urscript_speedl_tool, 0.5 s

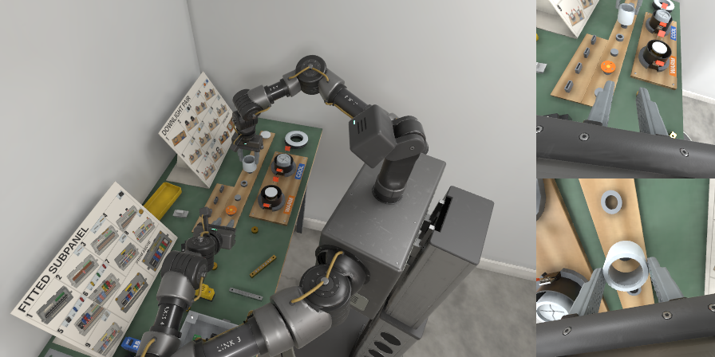R -96 958 957, 0 100 0, -96 0 29, 55. L -150 863 587, 17 54 82, 98 0 -20, 30. Base. Camera 1024, -2 75 66, 100 2 0

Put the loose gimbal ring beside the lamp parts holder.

speedl(in_tool([0.000, 0.002, 0.037, 0.00, 0.00, 0.00]), a=5) # right
rq_move(150) # right
speedl(in_tool([0.000, 0.000, 0.000, 0.00, 0.00, 0.00]), a=5) # left
rq_move(186) # left
set_base([0.000, 0.000, 0.000])
